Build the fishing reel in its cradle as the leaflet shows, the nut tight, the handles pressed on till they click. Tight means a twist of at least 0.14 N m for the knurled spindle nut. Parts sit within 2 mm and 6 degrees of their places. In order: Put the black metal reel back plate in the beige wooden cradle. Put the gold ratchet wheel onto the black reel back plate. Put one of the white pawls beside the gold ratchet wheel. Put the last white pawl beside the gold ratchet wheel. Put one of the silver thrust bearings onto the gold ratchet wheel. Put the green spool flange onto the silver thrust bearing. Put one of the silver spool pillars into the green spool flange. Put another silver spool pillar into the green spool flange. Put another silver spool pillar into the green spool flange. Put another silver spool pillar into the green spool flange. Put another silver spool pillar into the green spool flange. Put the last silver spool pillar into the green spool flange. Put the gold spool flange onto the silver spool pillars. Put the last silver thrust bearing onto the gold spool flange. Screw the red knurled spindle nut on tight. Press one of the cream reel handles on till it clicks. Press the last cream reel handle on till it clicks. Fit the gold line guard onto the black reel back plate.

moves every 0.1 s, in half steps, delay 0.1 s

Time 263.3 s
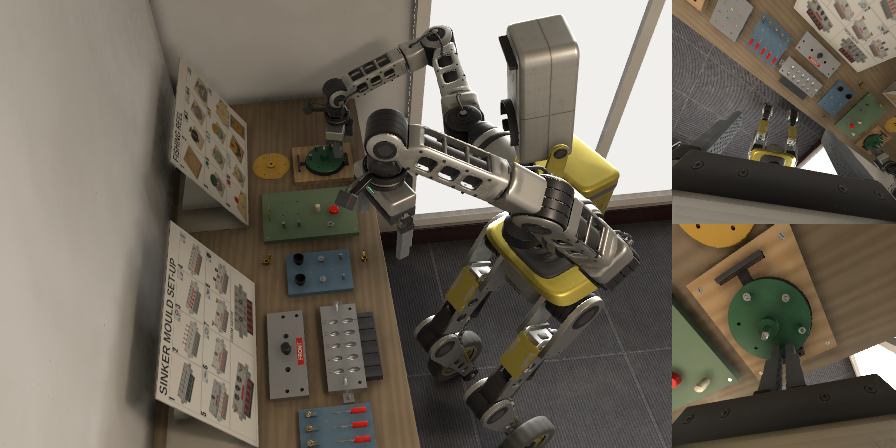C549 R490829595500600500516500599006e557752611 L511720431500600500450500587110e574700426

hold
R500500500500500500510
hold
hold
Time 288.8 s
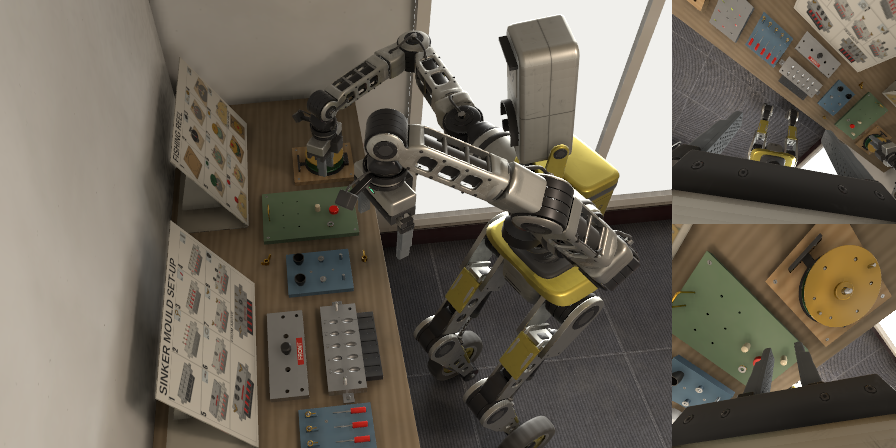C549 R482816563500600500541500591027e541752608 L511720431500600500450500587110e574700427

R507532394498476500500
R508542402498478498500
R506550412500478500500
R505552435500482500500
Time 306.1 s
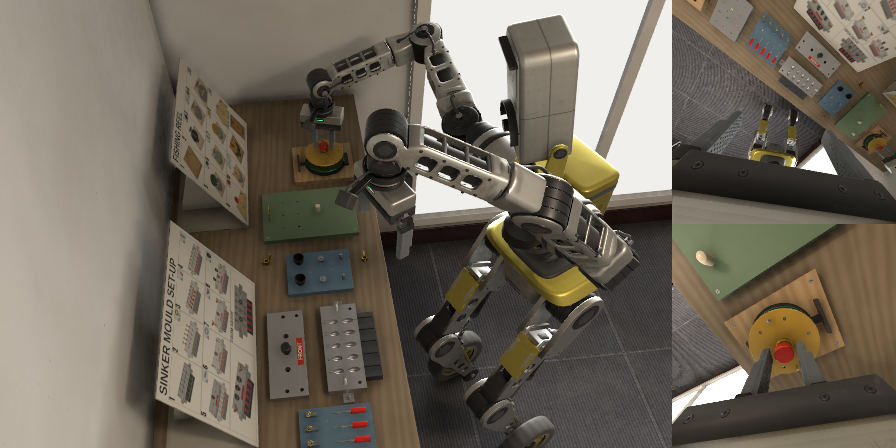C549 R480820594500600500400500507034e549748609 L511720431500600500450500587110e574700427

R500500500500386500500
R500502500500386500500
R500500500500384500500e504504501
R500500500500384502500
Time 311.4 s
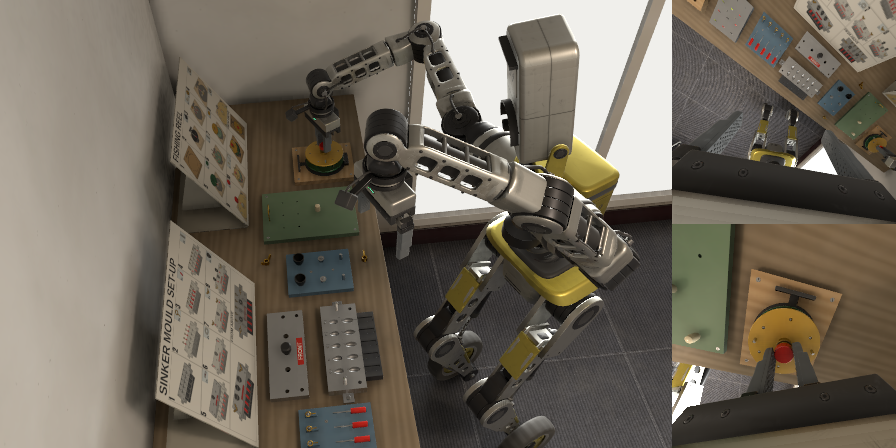C549 R480821594501600500446500584025e548747609 L511720431500600500450500587110e574700427

R500500500500500500509
hold
hold
R500500500500474500500e502506502
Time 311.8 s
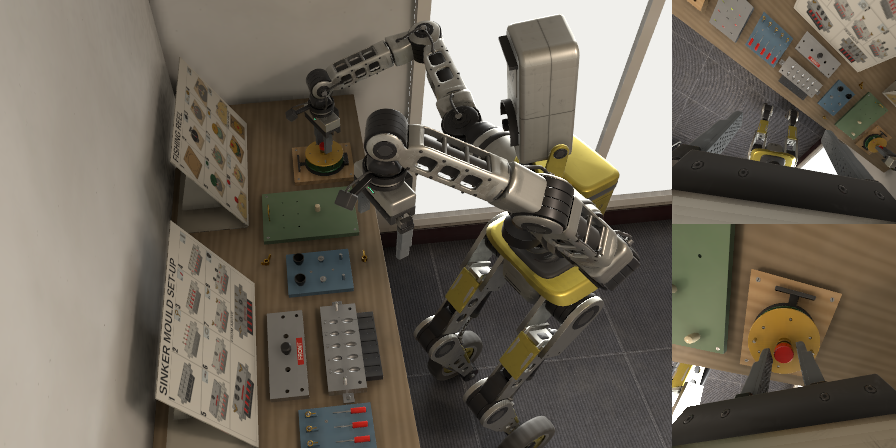C549 R480821594501600500446500584034e548747609 L511720431500600500450500587110e574700427

R500500500500428500500
R498500500500396500500
R500502500500386500500e504506501
R500500500500384500500
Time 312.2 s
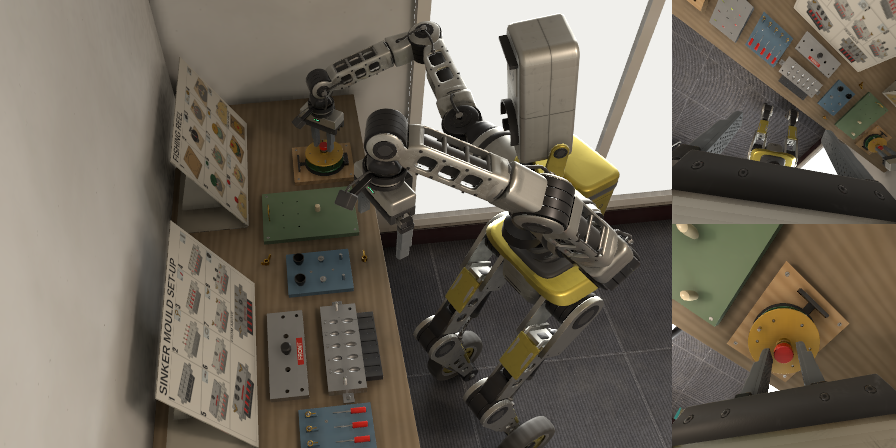C549 R480821594500600500409500542034e548747609 L511720431500600500450500587110e575700426

R500500500500382500500
R500500500500384500500
R500500500500384500500e504504501
R500500500500384500500
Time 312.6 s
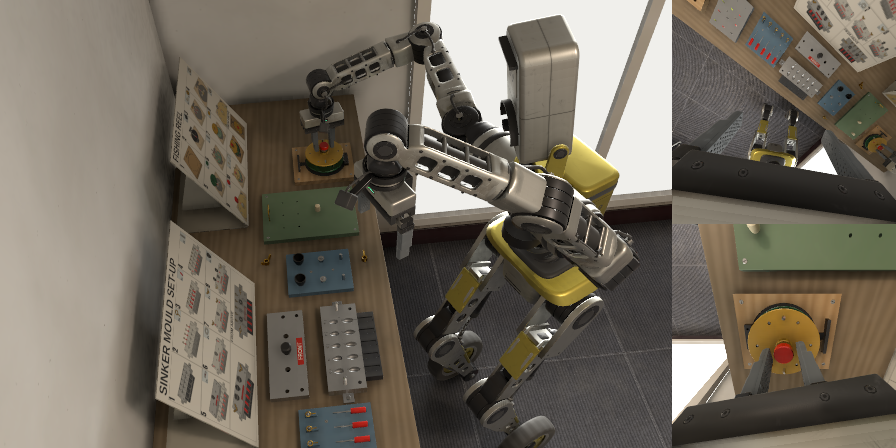C549 R480821594500600500409500458034e548748609 L511720431500600500450500587110e574700427

R500500500500384500500
R500500500500384500500e502506502
R500500500500384500500
R498500500498384500500
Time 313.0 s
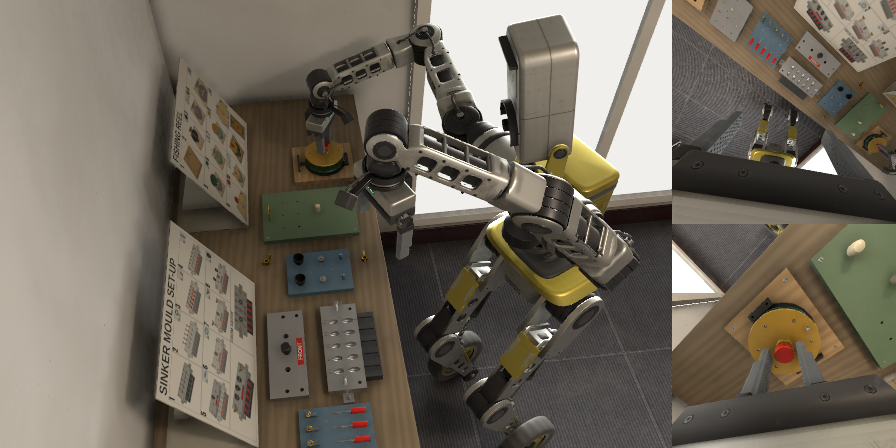C549 R480821594500600500473500404034e549749610 L511720431500600500450500587110e574700427

R500500500500384500500
R500500500500384500500e504504501
R500500500500384500500
R500500500500384500500
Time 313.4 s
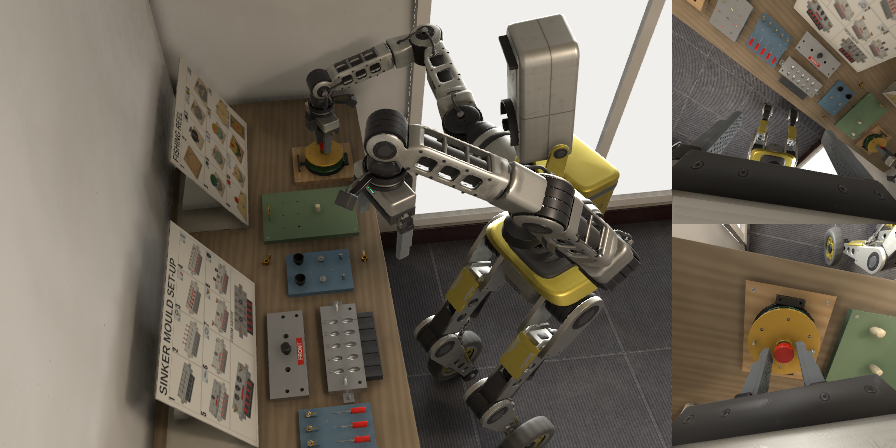C549 R480821594500600500556500417034e549749610 L511720431500600500450500587110e575700427

R500500500500382500500e504504501
R500500500500382500500
R500500500500384500500
R500500500500384500500
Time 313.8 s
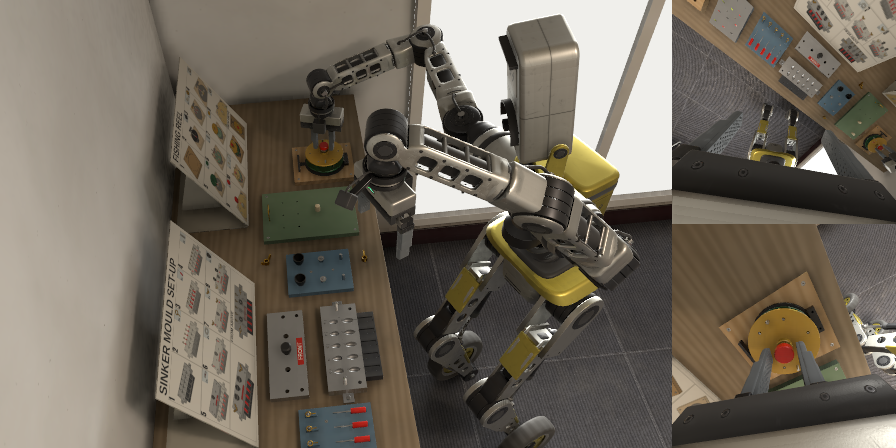C549 R480821594500600500600500491034e549750610 L511720431500600500450500587110e574700427

R500500500500384500500e498508500
R500500500500384500500
R500500500500384500500
R500500500500410500500
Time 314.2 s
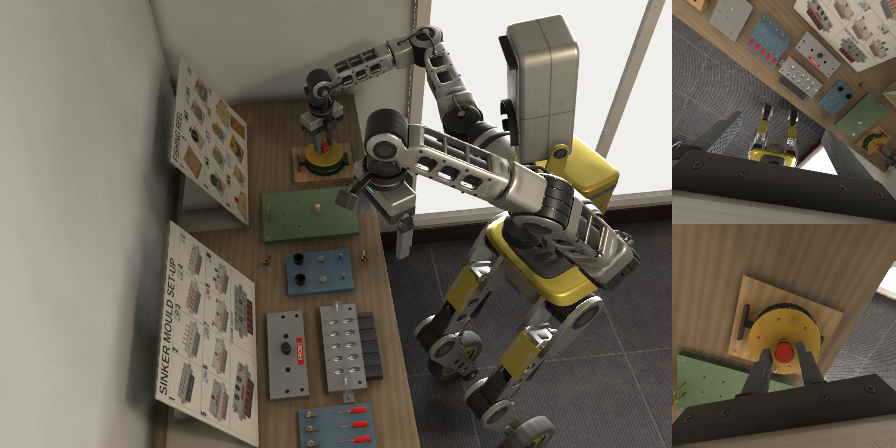C549 R480821594500600500579500562034e549750610 L511720431500600500450500587110e574700427

R500500500500456500500
R500500500500488500466
hold
hold
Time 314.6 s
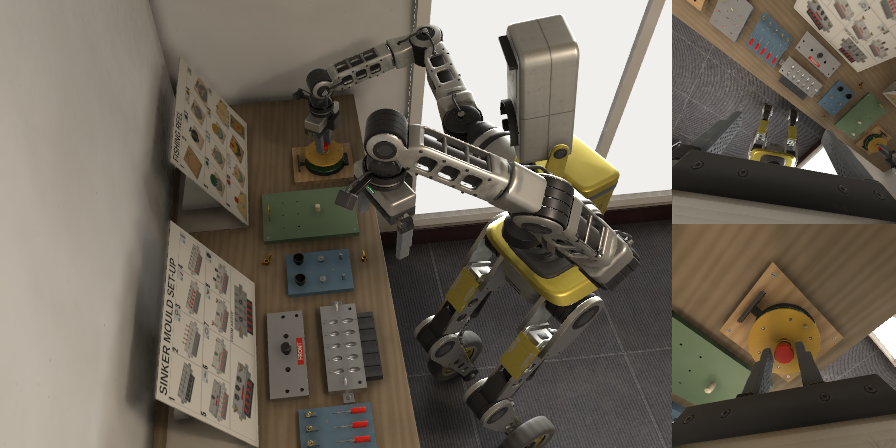C549 R480821594500600500547500588025e549750610 L511720431500600500450500587110e574700427

hold
R500500500500528500500
R500500500500574500500e498506500
R500500500500604500500
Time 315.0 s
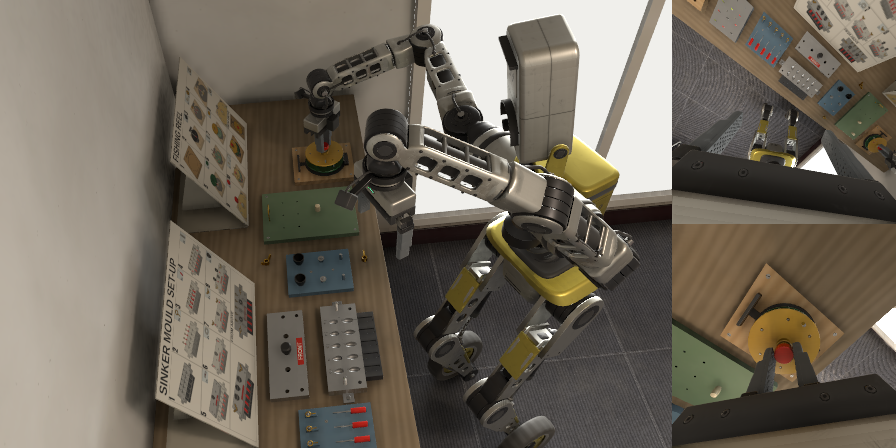C549 R480821594500600500554500584025e549750610 L511720431500600500450500587110e574700427

R500500500500614500500
R500500500500616500500
R500500500500616500500e500502500
R500500500500616500500
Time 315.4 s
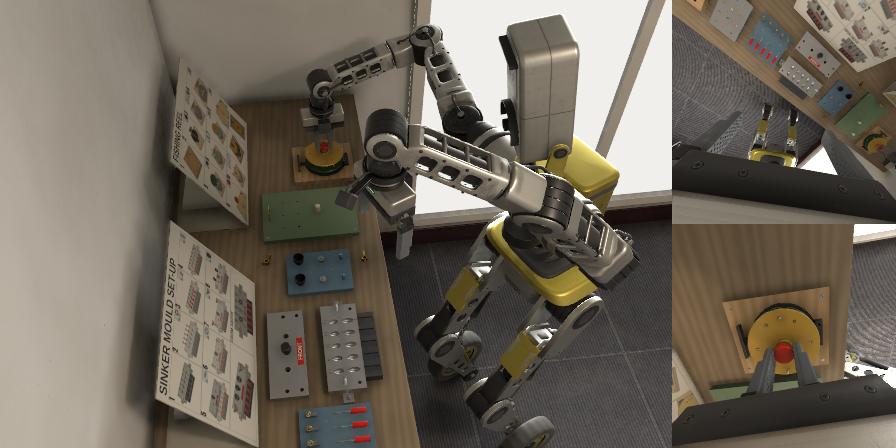C549 R480821594500600500600500508025e549749610 L511720431500600500450500587110e574700427

R500500500500616500500
R500500500500616500500e500498500
R500500500500618500500
R498500500500618500500
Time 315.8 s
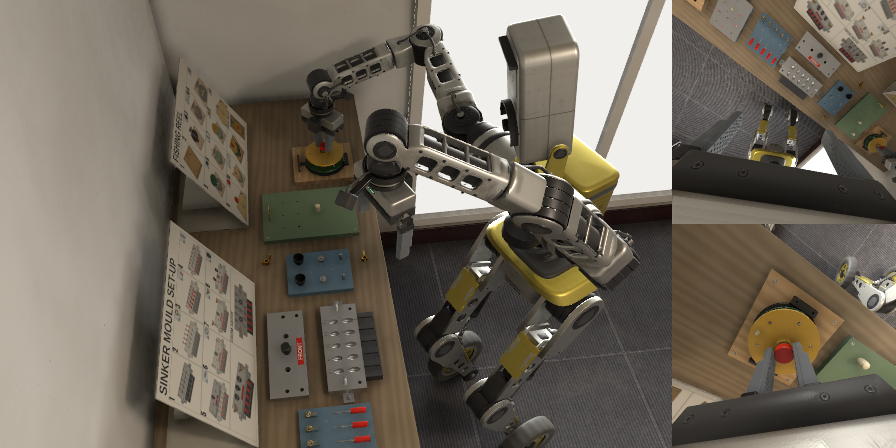C549 R480821594500600500570500429025e549749610 L511720431500600500450500587110e574700427

R498500500500616500500e500500500
R498500500500616502500
R498500500500616502500
R498500500500616500500e500500500
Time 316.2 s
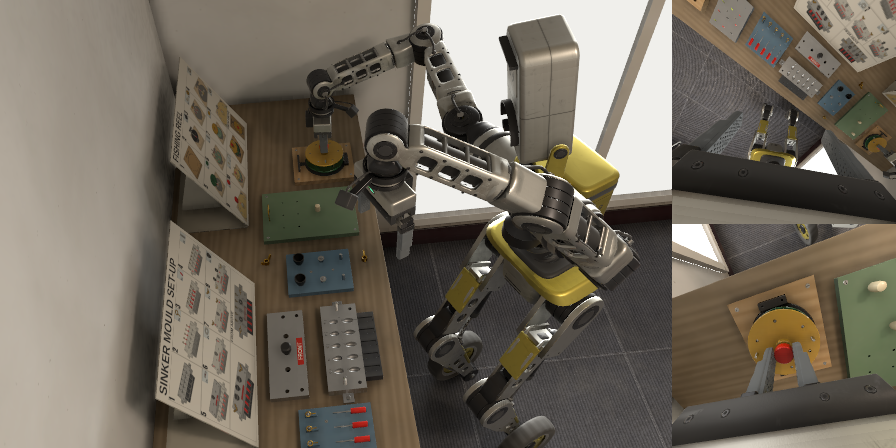C549 R480821594500600500491500400025e549749610 L511720431500600500450500587110e574700427

R498500500500616500500
R498500500500616502500
R498500500500616502500e500498500
R500500500500616500500
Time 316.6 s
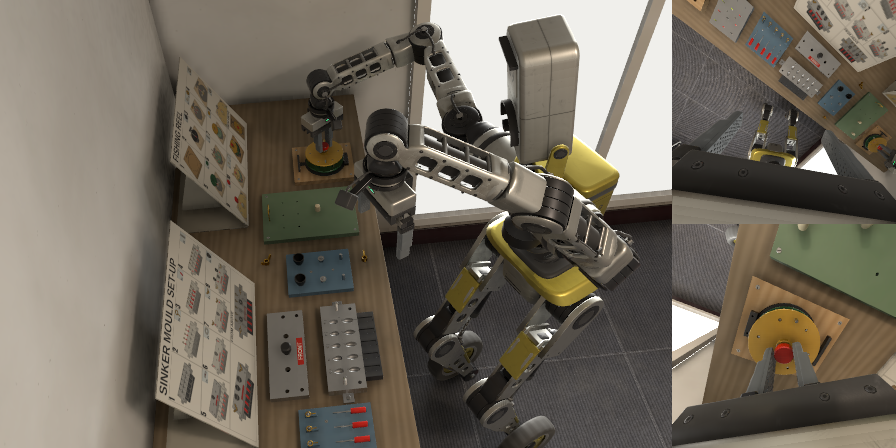C549 R480821594500600500418500443025e548748609 L511720431500600500450500587110e574700427

R500500500500618500500
R500500500500618500500e500500500
R500500500500616500500
R500500500500616500500
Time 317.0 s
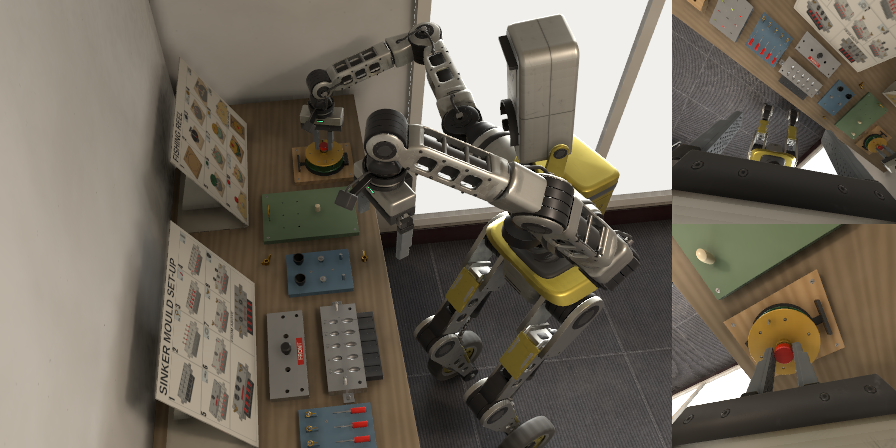C549 R480821594500600500403500526025e548748609 L511720431500600500450500587110e574700427

R500500500500616500500e500498500
R500500500500590500500
R500500500500544500500
hold
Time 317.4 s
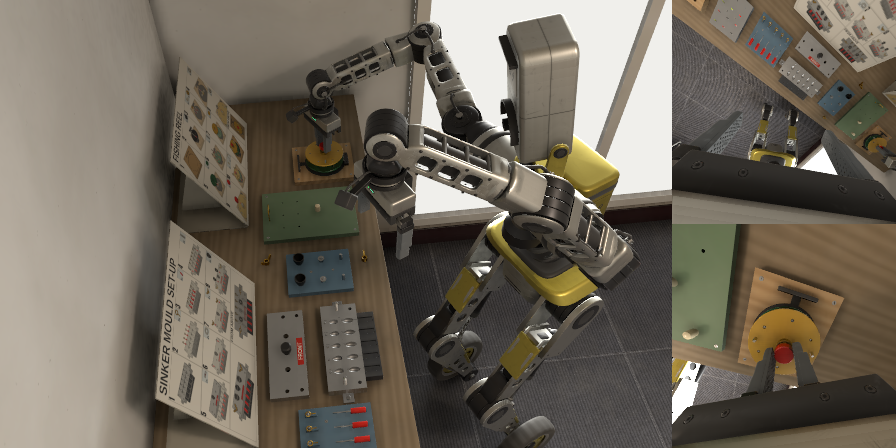C549 R480821594501600500445500583025e548748609 L511720431500600500450500587110e575700426

hold
R500500500500500500510
R500500500500500500509
R500500500500492500500
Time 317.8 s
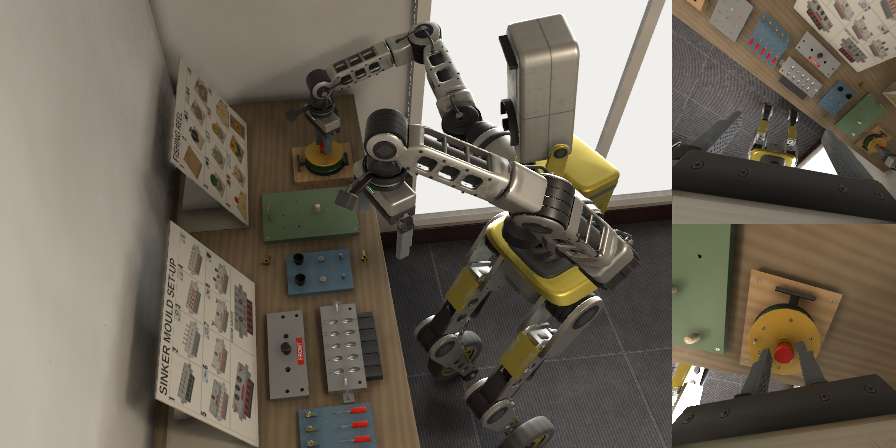C549 R480821594501600500446500584035e548747609 L511720431500600500450500587110e575700426

R500500500500452500500
R500500500500408500500
R500500500500388500500e504506501
R500500500500384502500
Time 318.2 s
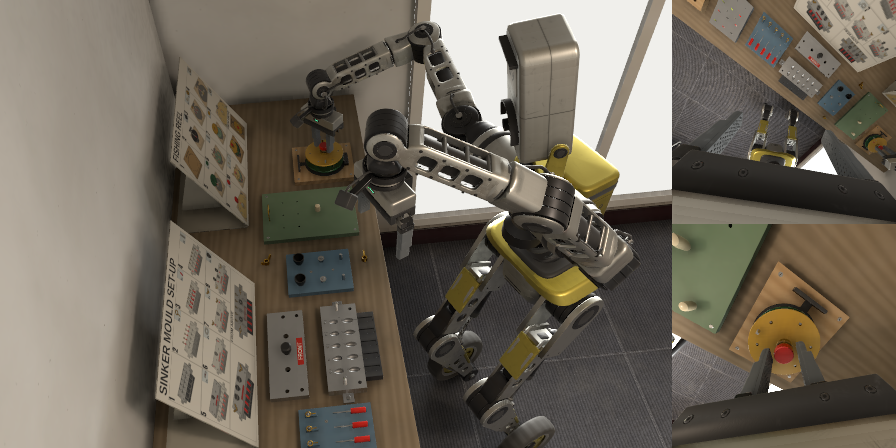C549 R480821594501600500414500552034e548747609 L511720431500600500450500587110e575700426

R500500502500384500500
R500500502500384500500
R500500500500384500500e502506502
R500500500500384500500
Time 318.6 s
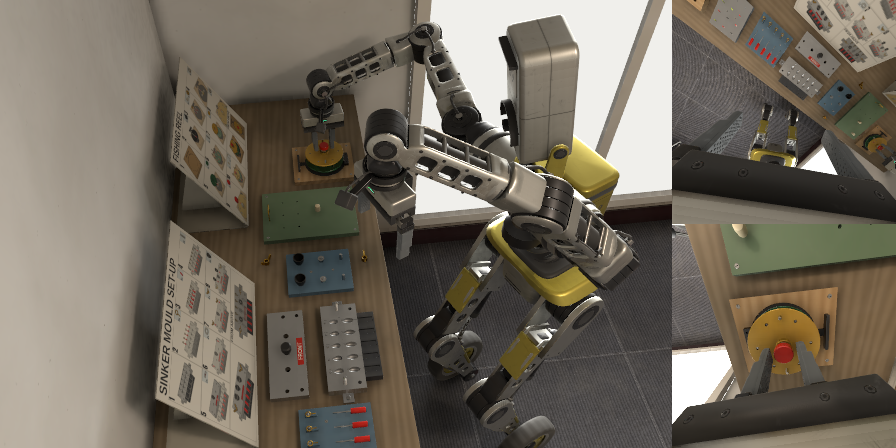C549 R480821594500600500405500468034e548748609 L511720431500600500450500587110e574700427

R500500498500384500500
R500500500500384500500e504506501
R500500500500384502500
R500500500500384500500
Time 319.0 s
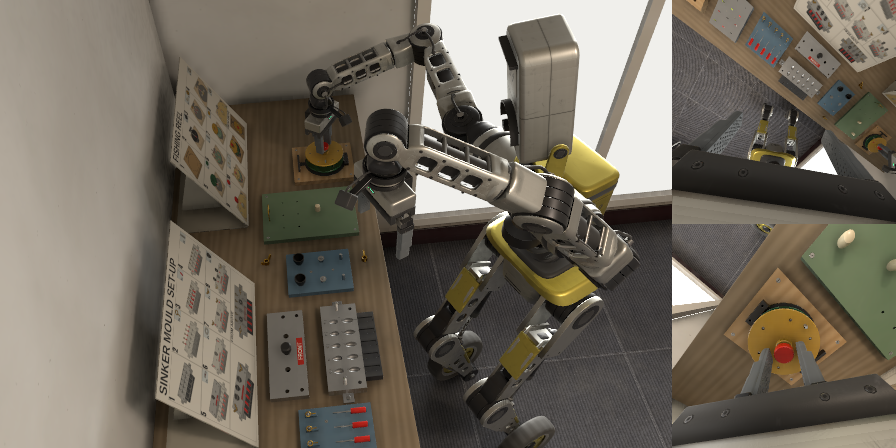C549 R480821594500600500463500407034e549749610 L511720431500600500450500587110e574700427

R500500500500384500500
R500500500500384500500e498506500
R500500500500384500500
R500500500500382500500
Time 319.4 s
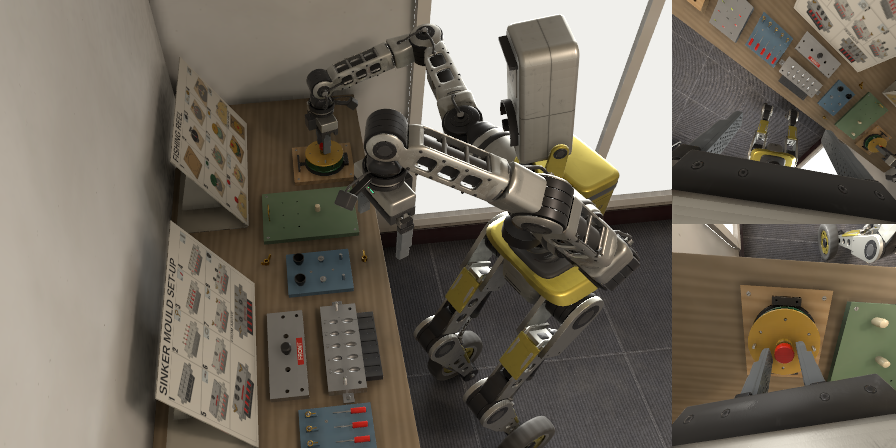C549 R480821594500600500547500412034e549749610 L511720431500600500450500587110e574700427

R500500500500384500500
R500500500500384500500e504504501
R500500500500384500500
R500500500500384500500
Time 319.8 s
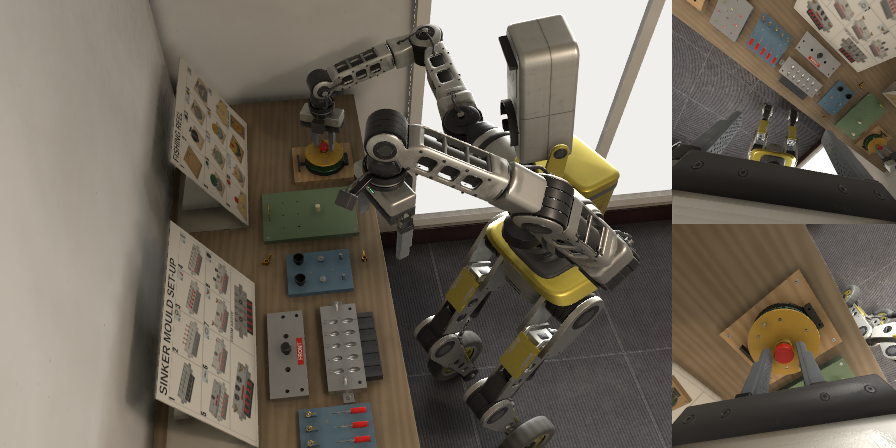C549 R480821594500600500598500480034e549750610 L511720431500600500450500587110e574700427

R500500500500384500500e498506500
R500500500500384500500
R500500500500384500500
R500500500500392500500
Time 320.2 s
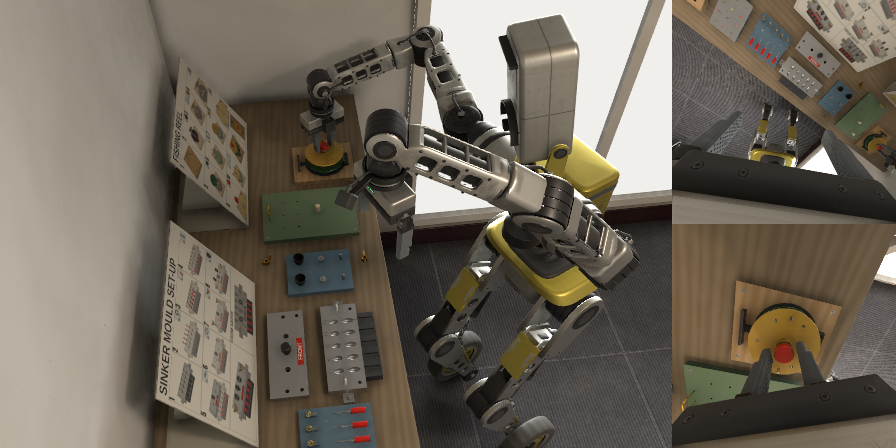C549 R480821594500600500579500562034e549750610 L511720431500600500450500587110e574700427

R500500500500432500500e498508500
R500500500500474500466
hold
hold
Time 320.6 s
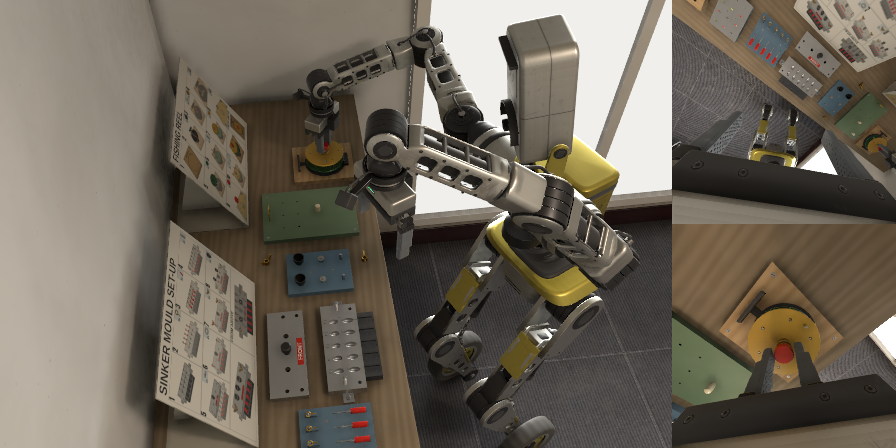C549 R480821594500600500547500588025e549751610 L511720431500600500450500587110e574700427

hold
R500500500500510500500
R500500500500550500500
R500500500500592500500
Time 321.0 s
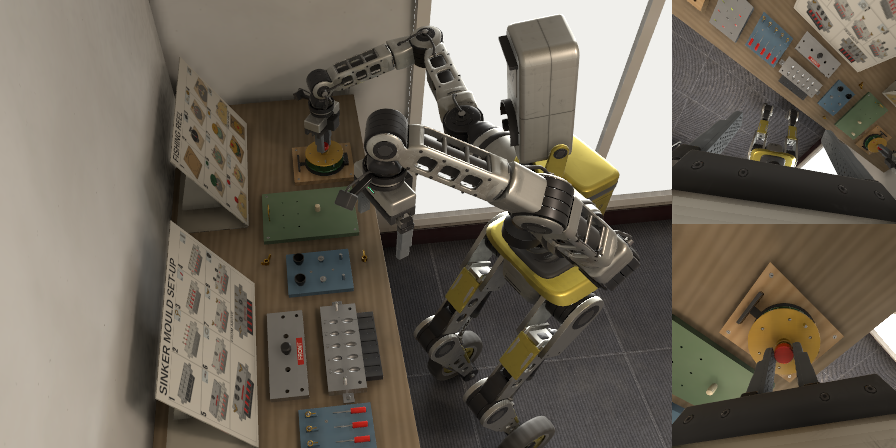C549 R480821594500600500553500585025e549751610 L511720431500600500450500587110e574700427

R500500500500612500500
R500500500500616500500e500500500
R500500500500616500500
R500500500500616500500
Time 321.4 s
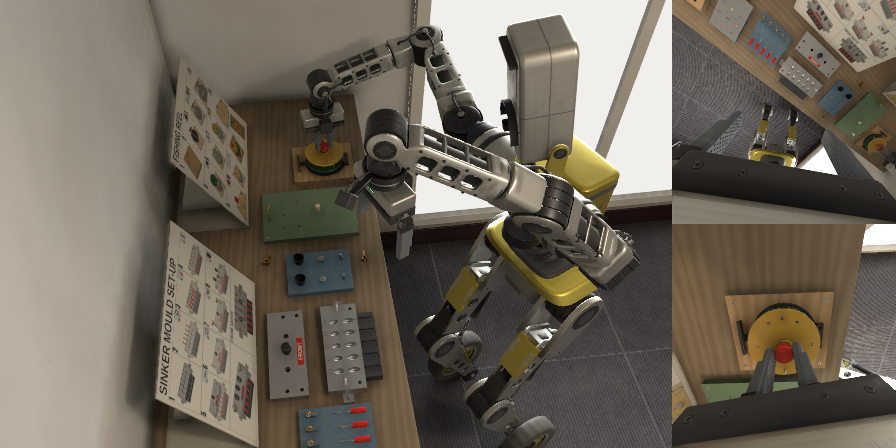C549 R480821594500600500598500518025e549750610 L511720431500600500450500587110e574700427

R500500500500616500500e500500500
R500500500500616500500
R500500500500616500500
R500500500500616500500e500498500
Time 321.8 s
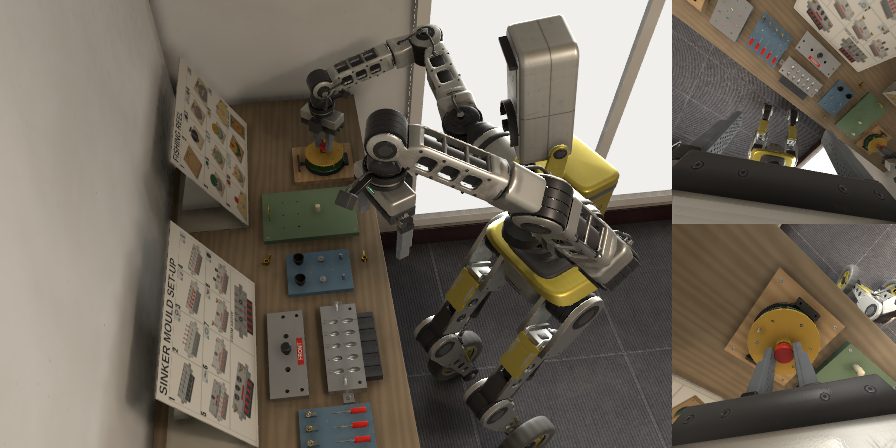C549 R480821594500600500578500437025e549750610 L511720431500600500450500587110e574700427

R500502500500616500500
R500500500500616500500
R500500500500616500500e500500500
R500500500500618500500
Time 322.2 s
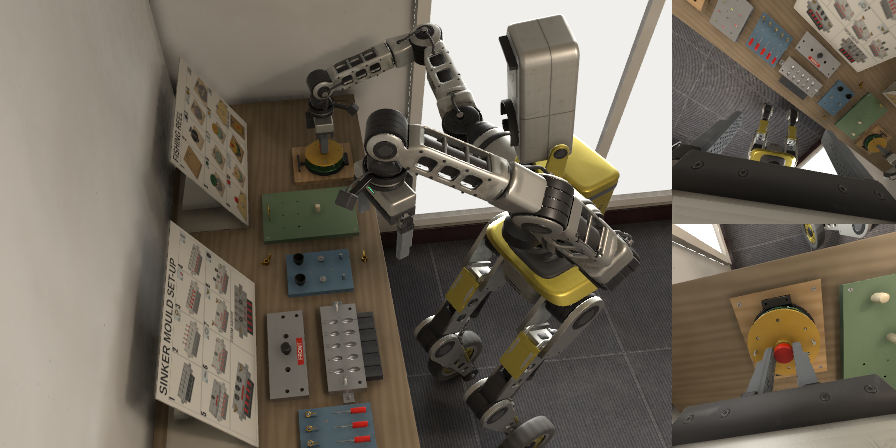C549 R480821594500600500502500400025e549749610 L511720431500600500450500587110e574700427

R500500500500618500500
R500500500500616500500e500500500
R500500500500616500500
R500500500500616500500
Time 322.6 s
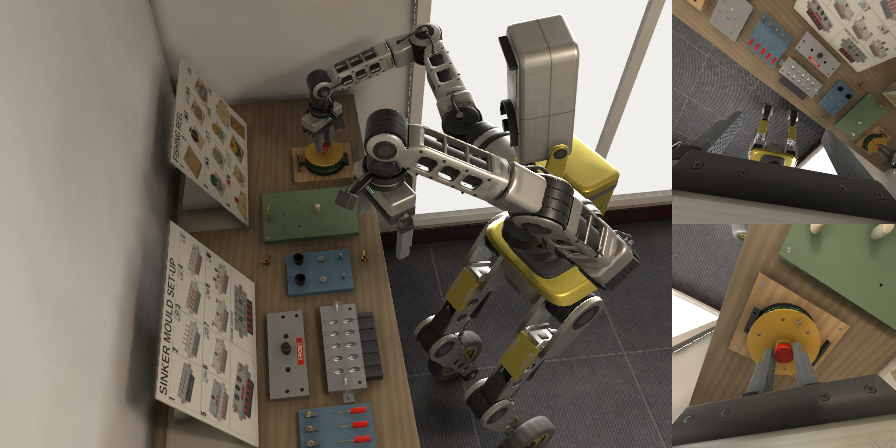C549 R480821594500600500425500434025e549749609 L511720431500600500450500587110e574700427

R500500500500616500500e500498500
R500500500500616500500
R500500500500616500500
R500500500500616500500e500500500
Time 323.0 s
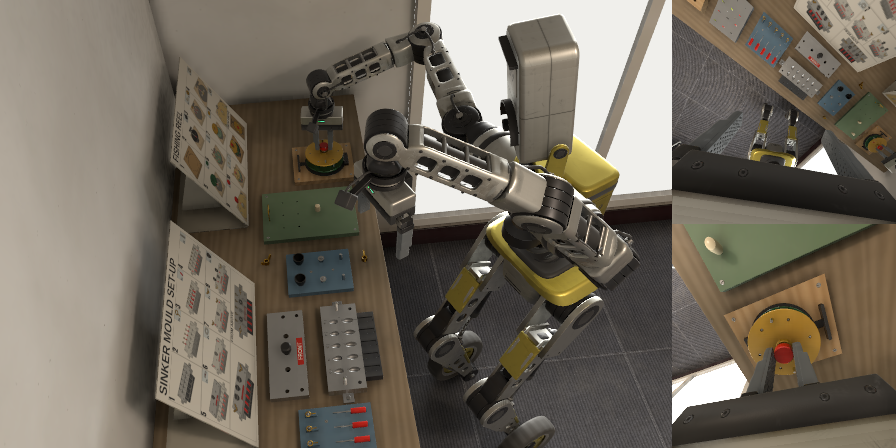C549 R480821594500600500401500515025e548748609 L511720431500600500450500587110e574700427

R500500500500616500500
R500500500500610500500
R500500500500570500500
hold
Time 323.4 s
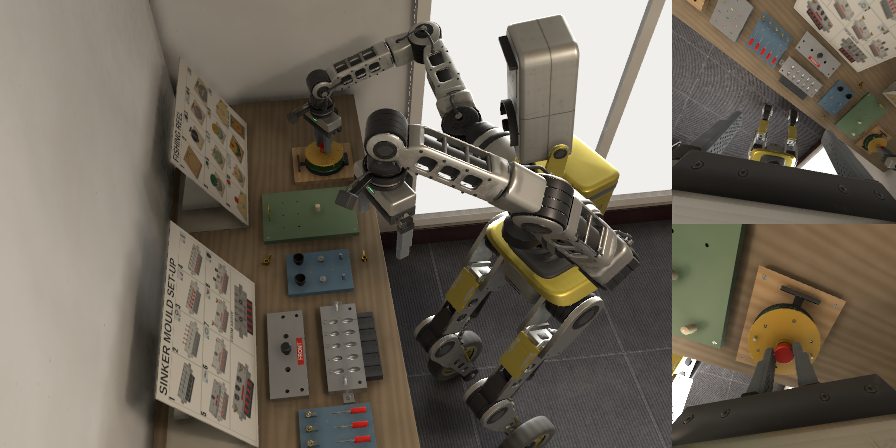C549 R480821594500600500442500582025e548747609 L511720431500600500450500587110e574700427

hold
hold
R500500500500500500510
R500500500500500500509
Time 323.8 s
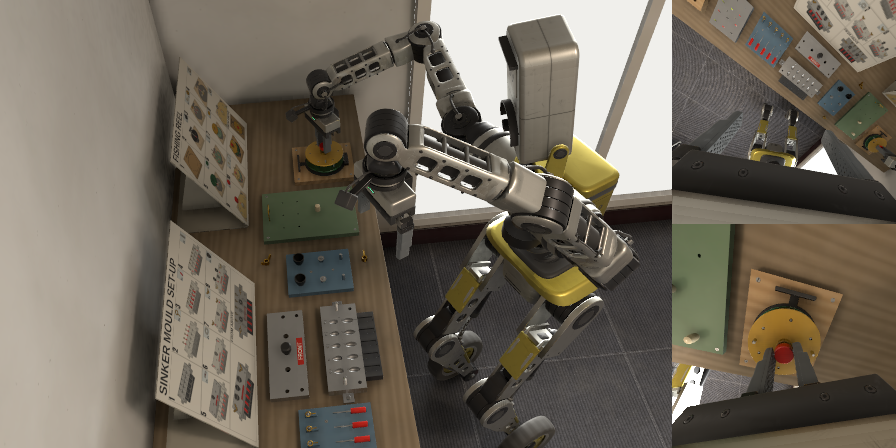C549 R480821594500600500446500584026e548747609 L511720431500600500450500587110e574700427

hold
hold
R500500500500474500500
R500500500500428500500e502508502
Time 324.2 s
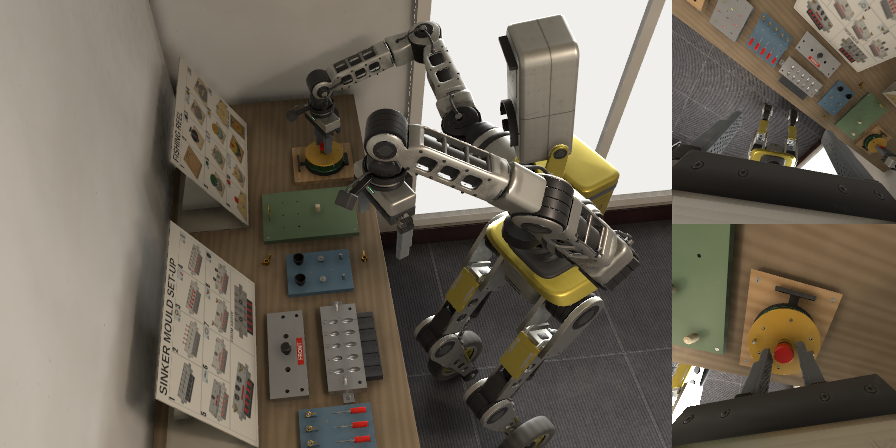C549 R480821594500600500444500583034e548747609 L511720431500600500450500587110e574700427

R500500500500396500500
R500500500500386500500
R500500500500384500500
R500500500500384502500e502508502
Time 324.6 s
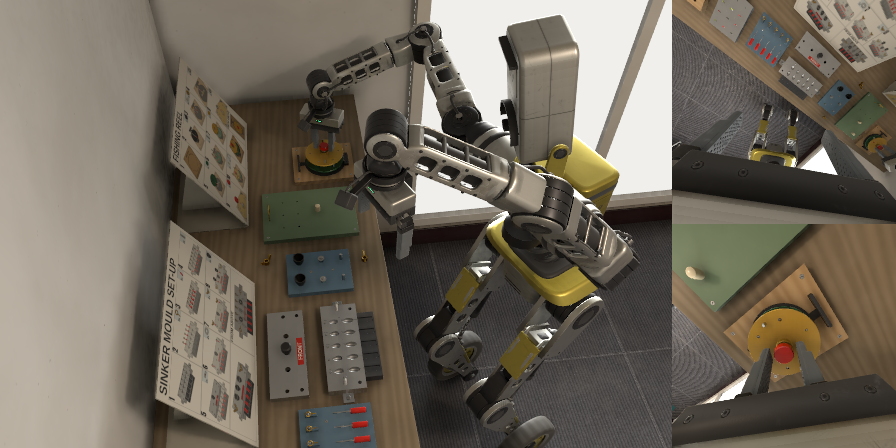C549 R480821594500600500402500522034e548748609 L511720431500600500450500587110e574700427

R500500500500384502500
R500500500500384500500
R500500500502384500500
R500500500500384500500e504506501
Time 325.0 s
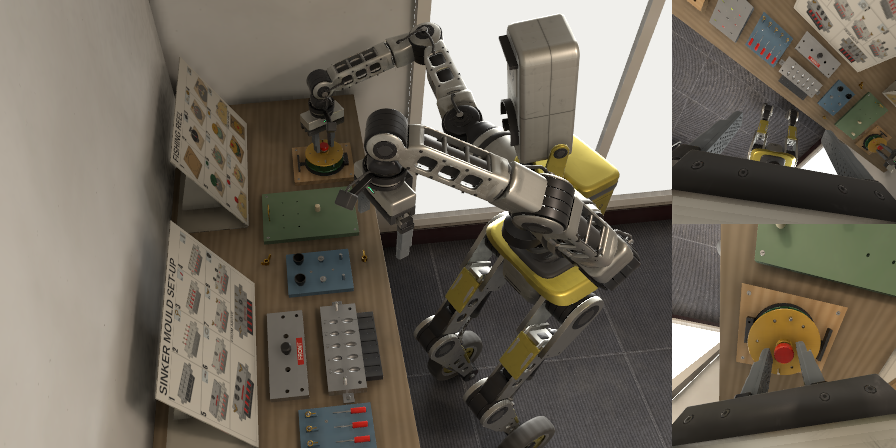C549 R480821594500600500420500440034e549748610 L511720431500600500450500587110e574700427

R500500500500384500500
R500500500500384500500
R500500500500382500500
R500500500500382500500e502508502
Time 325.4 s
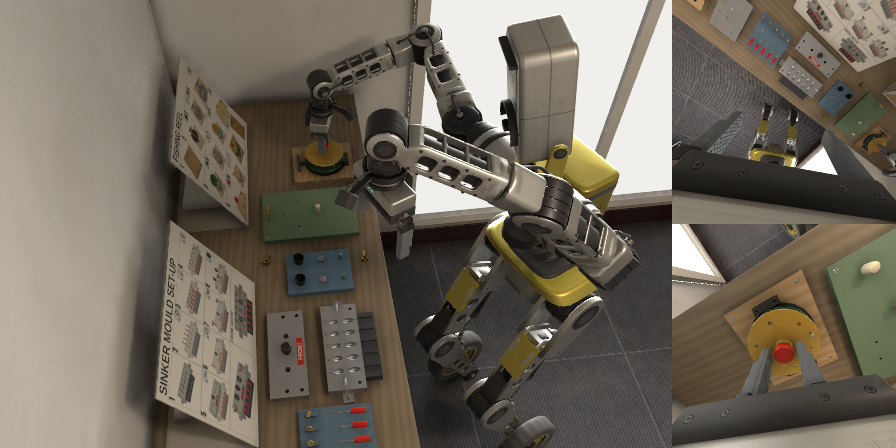C549 R480821594500600500495500400034e549749610 L511720431500600500450500587110e574700427

R500500500500384500500
R500500500500384500500
R500500500500384500500
R500500500500384500500e504504501
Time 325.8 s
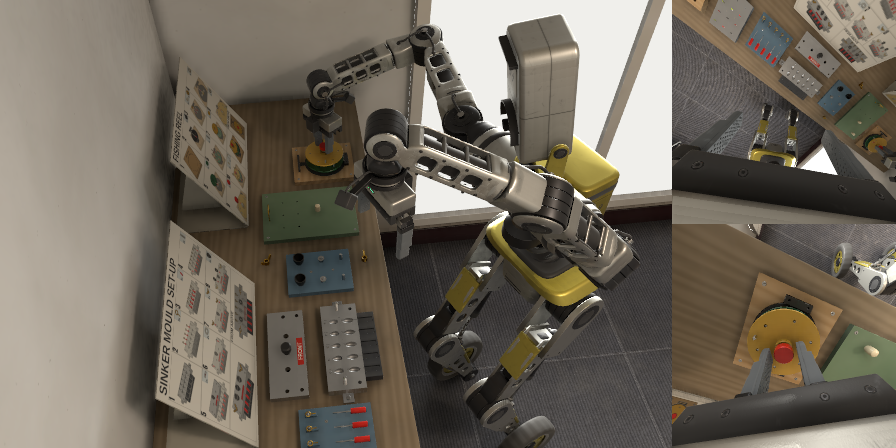C549 R480821594500600500573500432034e549749610 L511720431500600500450500587110e574700427

R500500500500384500500
R500500500500384500500
R500500500500384500500
R500500500500384500500e498506500
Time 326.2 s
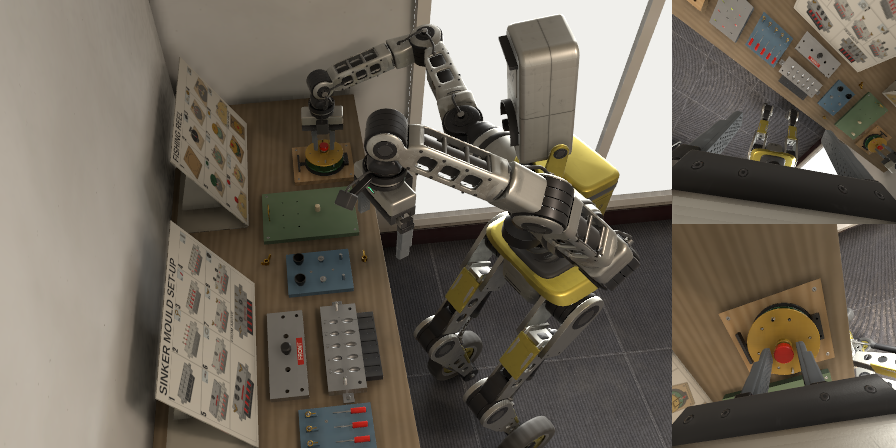C549 R480821594500600500599500512034e549750610 L511720431500600500450500587110e574700427

R500500500500384500500
R500500500500384500500
R500500500500410500500
R500500500500456500500
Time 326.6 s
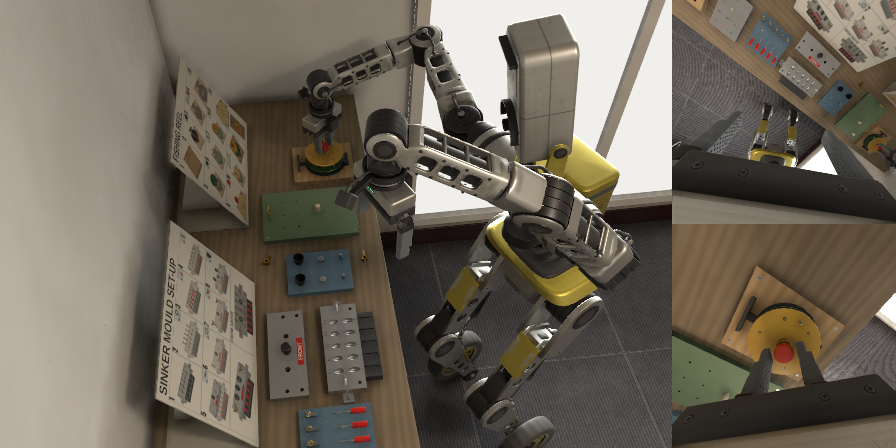C549 R480821594500600500557500582034e549750610 L511720431500600500450500587110e574700427

R500500502500488500466
hold
hold
hold
R500500500500528500500e498508500
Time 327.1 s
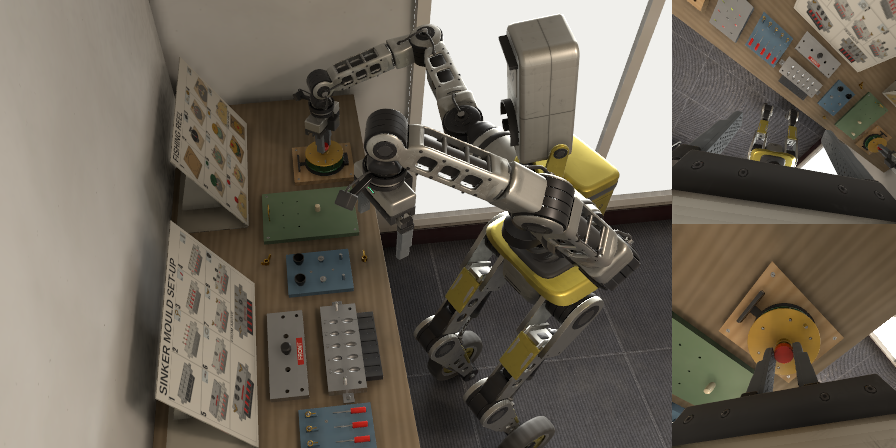C549 R480821594500600500547500588025e549750610 L511720431500600500450500587110e575700427

R500500500500574500500
R500500500500604500500
R500500500500614500500e500500500
R500500500500616500500
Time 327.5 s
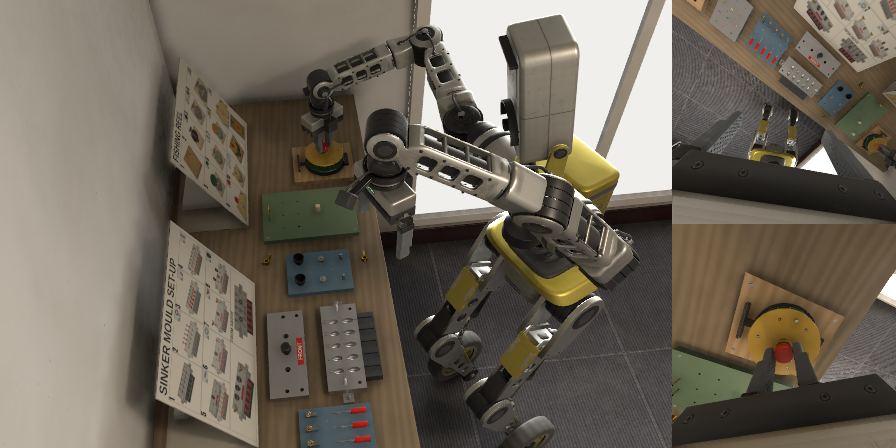C549 R480821594500600500582500558025e549750610 L511720431500600500450500587110e574700427

R500500500500616500500
R500500500500616500500
R500500500500616500500e500500500
R500500500500616500500
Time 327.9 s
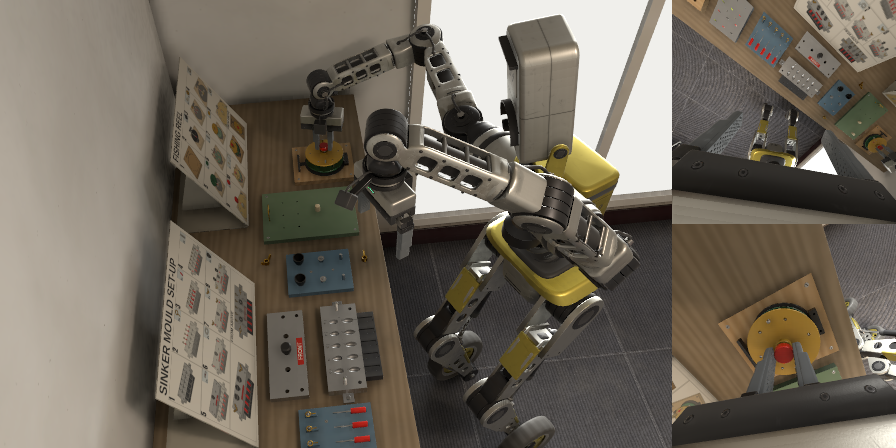C549 R480821594500600500597500475025e549749610 L511720431500600500450500587110e574700427

R500502500500616500500
R500502500500618500500e500498500
R500502500500618500500
R500502500500616500500e504502501
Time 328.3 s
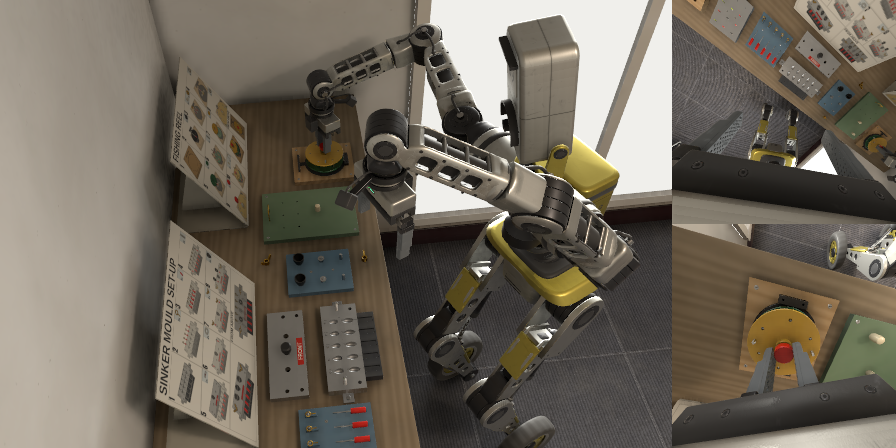C549 R480821594500600500543500410025e549749610 L511720431500600500450500587110e574700427

R500502500500616500500
R500502500500616500500
R500502500500616500500
R500502500500616500500e500500500
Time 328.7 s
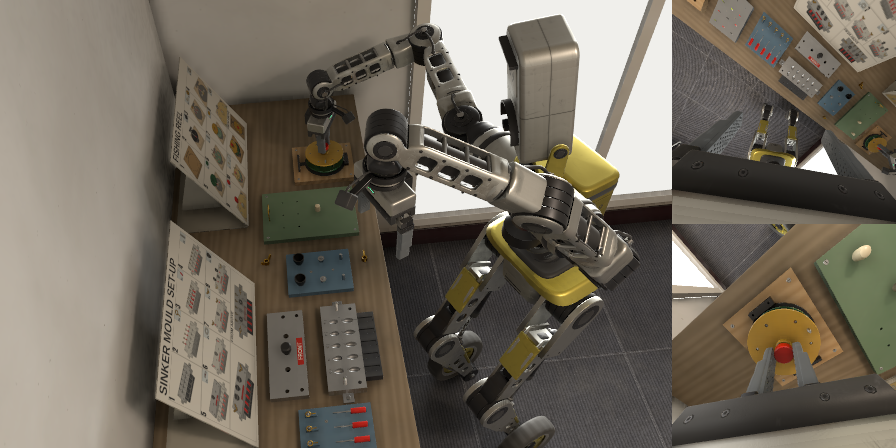C549 R480821594500600500459500409025e548749609 L511720431500600500450500587110e574700427

R500500500500616500500
R500500500500616500500
R500500500500616500500e500498500
R500500500500618500500
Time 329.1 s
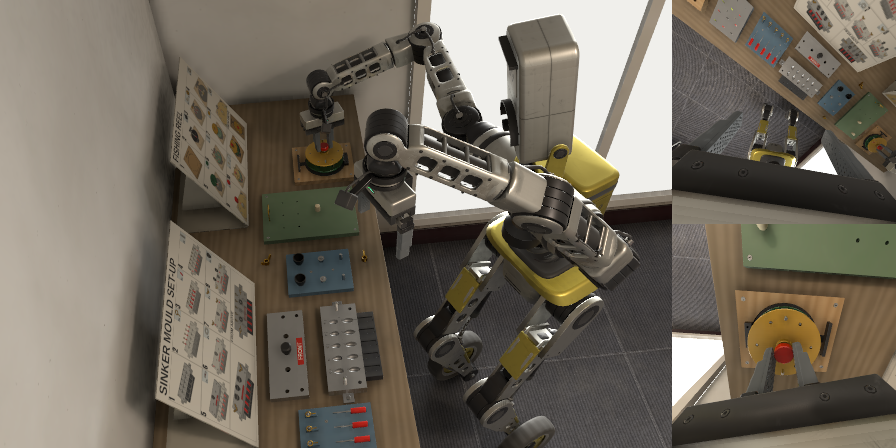C549 R480821594500600500404500472025e548748609 L511720431500600500450500587110e574700427

R500500500500618500500e500502500
R498500500500618500500
R498500500500620500500
R500500500500596500500
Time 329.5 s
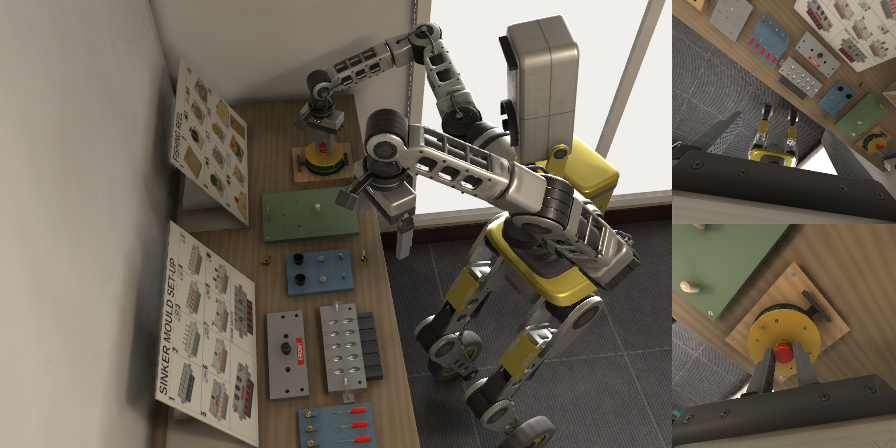C549 R480821594500600500410500544026e548748609 L511720431500600500450500587110e574700427

R500500500500548500500
hold
hold
R500500500500504500510
